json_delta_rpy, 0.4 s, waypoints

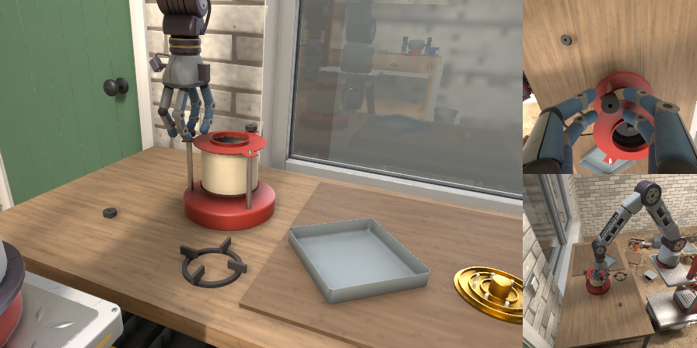R 752 81 185, 0 0 -100, 99 -11 0, 36, tips 18 -26 147, 18 26 146, -18 26 147, -18 -27 147. Camera 119 -330 402, 86 33 -39, 38 -93 4

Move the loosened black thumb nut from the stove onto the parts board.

{"arm": {"position": {"x": -7.8, "y": -3.1, "z": -0.6}, "rotation": {"roll": 0.0, "pitch": 0.1, "yaw": -54.6}, "thumb": {"thumb_x": 0.0, "thumb_y": -0.1, "thumb_z": 0.0}, "index": {"index_x": 0.0, "index_y": 0.1, "index_z": -0.1}, "middle": {"middle_x": 0.0, "middle_y": 0.1, "middle_z": -0.1}, "ring": {"ring_x": 0.0, "ring_y": -0.1, "ring_z": -0.1}}}
